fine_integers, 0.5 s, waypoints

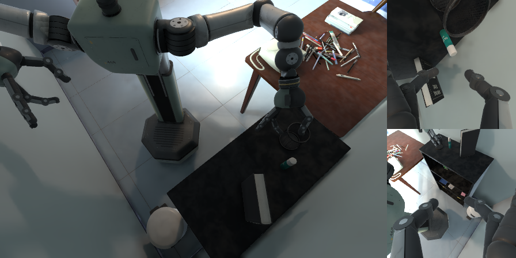R 410 -27 401, 6 75 -66, 100 -9 -1, 46, tips 0 -33 145, 23 103 129, 0 31 147, -23 103 129. L 382 642 171, 72 21 -67, 15 89 44, 46, tips 0 33 145, 23 -103 129, 0 -31 146, -23 -103 129. Camera 667 372 793, -39 -9 -92, -10 99 -6
41047,-2686,40051,-18008,-16492,-8093,4628,0,-3309,14503,2303,10287,12881,0,3088,14663,-2303,10287,12882,38172,64184,17107,4011,23115,4667,4596,0,3312,14483,2303,-10279,12894,0,-3054,14639,-2303,-10278,12895

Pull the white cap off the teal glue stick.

41054,-2664,40046,-17995,-16497,-8108,4629,0,-3296,14510,2303,10221,12858,0,3048,14656,-2303,10221,12859,41791,65918,13068,-2799,23298,2086,4591,0,3294,14490,2303,-10254,12947,0,-3105,14621,-2303,-10254,12947
